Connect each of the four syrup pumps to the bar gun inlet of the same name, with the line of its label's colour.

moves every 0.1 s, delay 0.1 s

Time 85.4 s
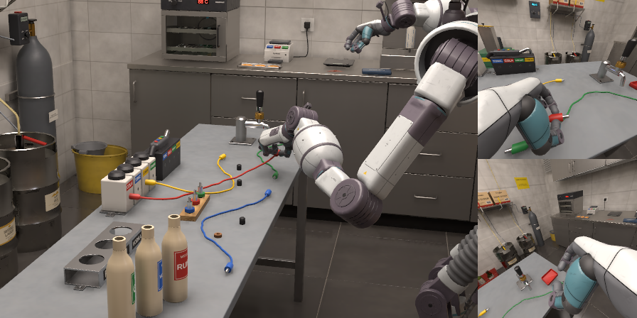C516 R610601964438577483474500597014t524534633i526582635m509554593e765573960 L537683880515583554597500474002t523460633i528430635m509444579e589677739

L490485496500489499500
L486479496500485498500
L485477496499482497500
L484475495499481497500
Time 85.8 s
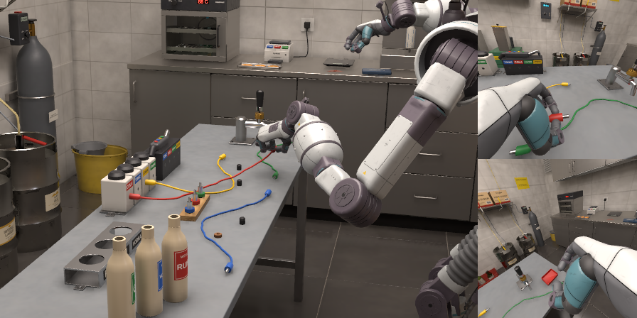C516 R610601964438577484474500597014t524534633i526582635m509554593e765573960 L532676878508582557600497491003t523460633i528430635m509444579e589678745

L483475495499481497500
L482476495499481497500e492497527
L481478495499481497500t506479489e491495528
L480479495499481497500e491495529
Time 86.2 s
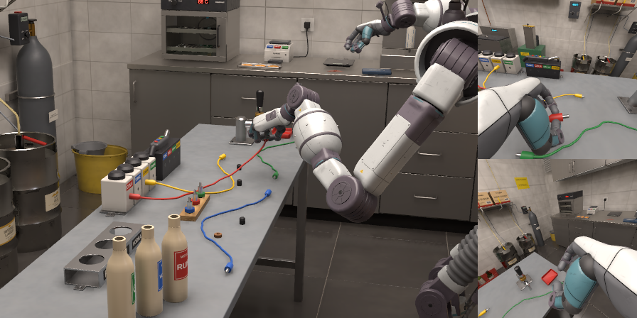C516 R610601964438577484474500597014t524534633i526582635m509554593e765573960 L524666876496582557598492518003t523460633i528430635m509444579e586677756

L478482495499481497500e491494529
L475482495499481497500e490492529
L471484494499480497500e489490529
L462487492499480498500e486487527
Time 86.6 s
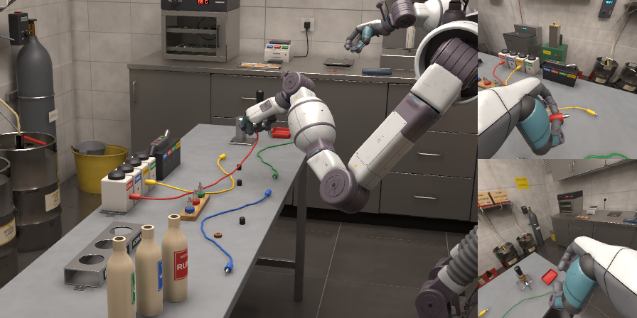C516 R610601964438577484474500597014t524534633i526582635m509554593e765573960 L514658873485583554589487544003t523460633i528430635m509444579e582674768

L453490491499481498500e483484525
L448495490499482497500e483482522
L448501491499482497500e484482521
L448507490499482498500e486483520
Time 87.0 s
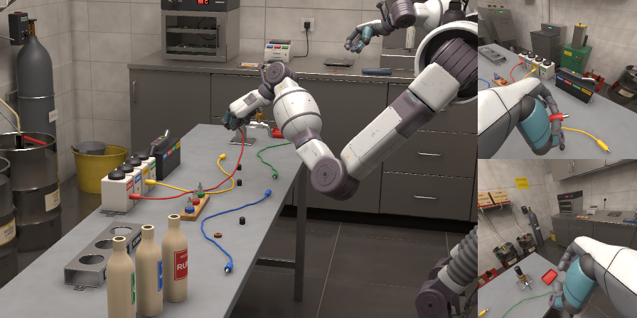C516 R610601964438577484474500597014t524534633i526582635m509554593e765573960 L494655869475584548573484566003t524460633i528430635m509444579e575667777

L451510491499481498500e488483521
L457511492500481498500e490484523
L464514493500481498500e492485523
L470517494499481497500e494486524
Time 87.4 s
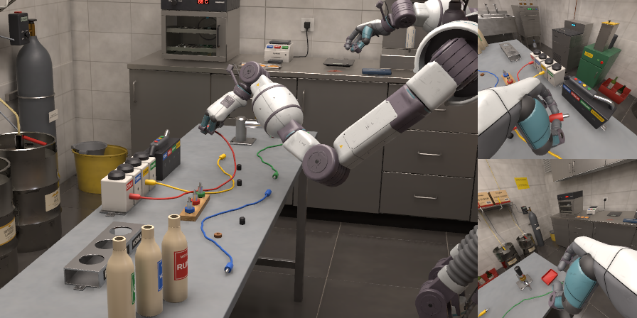C516 R610601964438577484474500597014t524534633i526582635m509554593e765573960 L474659864467585540552481583003t524460633i528430635m509444579e571660787

L473516495499481498500e494484525
L476519496499481498500e495484525
L478520495499481498500e494482525
L481519496500481497500e494480525
